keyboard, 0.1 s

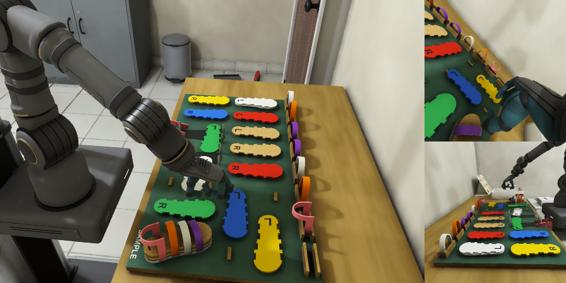R -3 514 479, -1 100 0, 99 1 -11, 16, tips 13 20 90, 14 60 90, 5 37 61. Base. Camera 650, 1 61 79, 100 -1 0

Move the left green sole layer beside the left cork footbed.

> d7 f5 w22 z13
